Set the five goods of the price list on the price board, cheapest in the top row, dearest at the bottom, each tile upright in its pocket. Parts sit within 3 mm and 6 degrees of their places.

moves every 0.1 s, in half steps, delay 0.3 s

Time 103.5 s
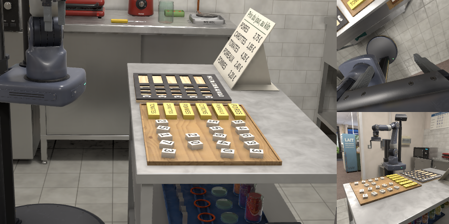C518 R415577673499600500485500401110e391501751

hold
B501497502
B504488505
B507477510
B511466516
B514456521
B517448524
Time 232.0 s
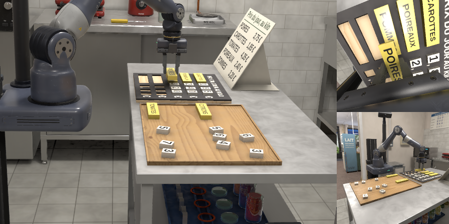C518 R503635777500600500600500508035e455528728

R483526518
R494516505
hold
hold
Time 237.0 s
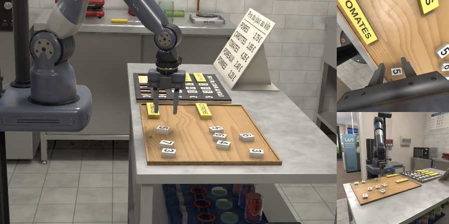C518 R502636649500600501600500491046e452511664

R507500387498504501500
R507500387498504501500
R506504392499504498500
R506508402499504498500
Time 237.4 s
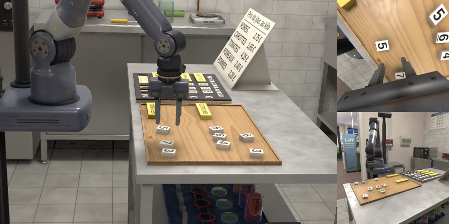C518 R503636621500600500599500488046e455515652

R505514421
R503518450498502501500
R499516476
R500508493
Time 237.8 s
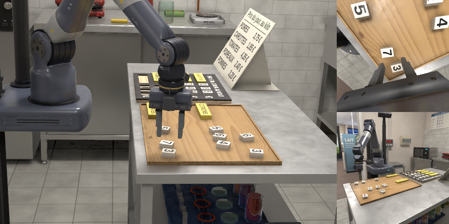C518 R504638600500600501599500485046e457522641

hold
hold
hold
hold
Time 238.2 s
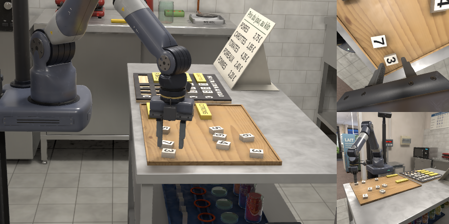C518 R504640597500600500599500485046e458524639

hold
R500500503
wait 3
R495508504
R490516507500502500500
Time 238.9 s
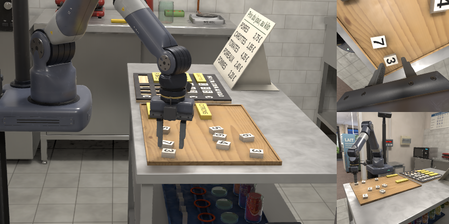C518 R504640597500600500599500485046e458524639

R492520506
R497520502
R498514501
R500506500
hold
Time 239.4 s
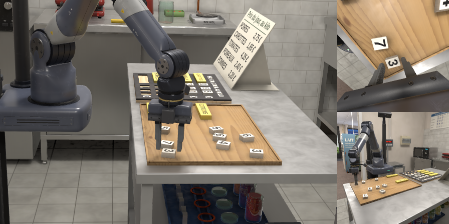C518 R503644598500600500599500484046e459525638

hold
R498498501500500500480
hold
hold
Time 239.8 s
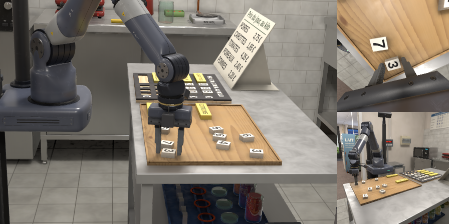C518 R503645598500600500599500484046e460526638

hold
hold
hold
R500496500
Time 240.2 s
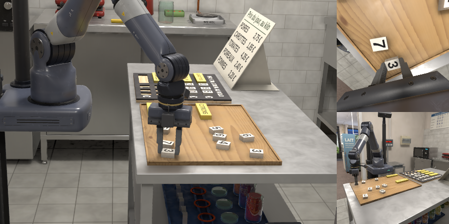C518 R503645598500600500599500484035e460526638

R498482501
R499468508
R497458535500498500500
R496454564500496500500
R495464589500496500500
R494480605502496499500
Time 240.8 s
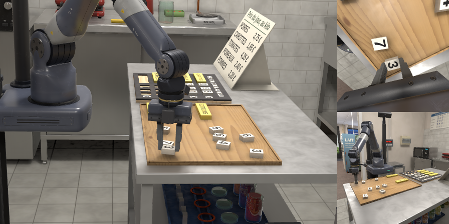C518 R503639601500600500599500484035e457522641

R493492610502496499500
R493498610500496500500
R493500610501496502500
R493500610503494500500
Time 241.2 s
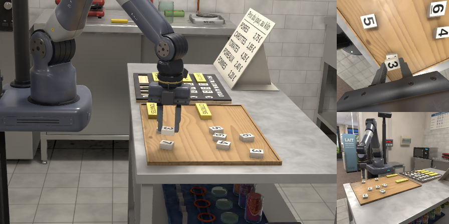C518 R503634620500600500599500487035e453514654

R493498610
R493498610502496499500
R493500610500496500500
R493500610501496502500
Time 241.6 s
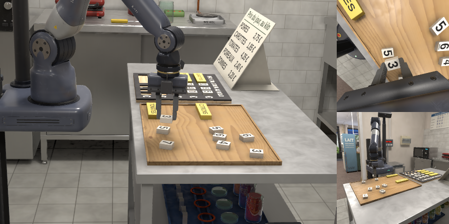C518 R501634644500600500600500491035e451510665

R493500610503494500500
R495500609
R495498612503496500500
R495498612503496500500
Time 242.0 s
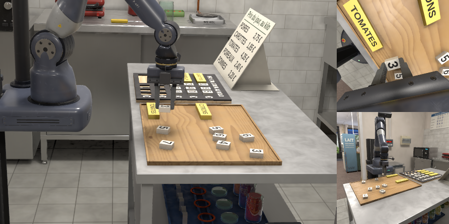C518 R500634668500600499600500494035e449508676

R495500609502496499500
R495500609502494499500
R496498611
R496498611501496502500
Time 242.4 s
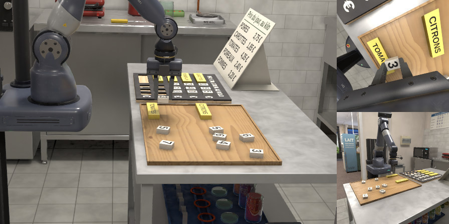C518 R499634692500600500600500497035e449508686

R495500609501496502500
R495500612503494500500
R495500612
R495500609501496502500
